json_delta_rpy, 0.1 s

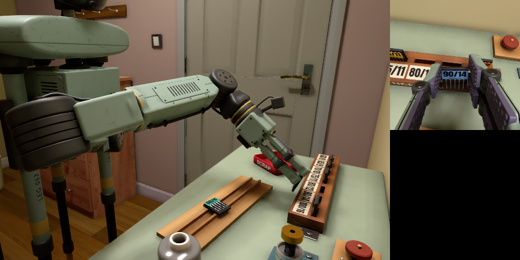R 746 -8 991, 78 -13 -62, -10 -99 8, 35. Base. Camera 734 -570 1226, -35 89 -29, 93 37 1

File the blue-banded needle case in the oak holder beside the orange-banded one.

{"arm": {"position": {"x": 8.1, "y": -0.8, "z": -1.0}, "rotation": {"roll": 0.5, "pitch": -5.2, "yaw": -0.8}, "grip": 0.25}}
